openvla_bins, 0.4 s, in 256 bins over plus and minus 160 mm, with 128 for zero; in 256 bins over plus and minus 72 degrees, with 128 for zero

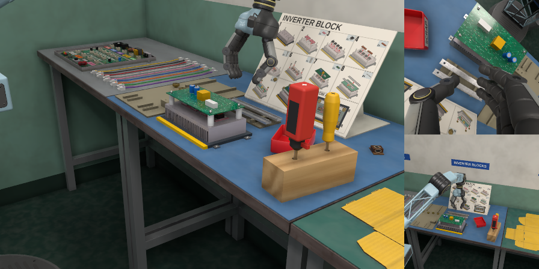R 119 -174 1222, -26 93 25, -90 -32 30, 37, tips 0 -39 176, 30 24 179, 0 22 178, -30 23 178. Base. Camera 457, 0 -92 -40

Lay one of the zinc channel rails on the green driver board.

148 143 146 138 82 122 25 128 139 128 128 127 128 128 128 128 128 127 128 128 128 128
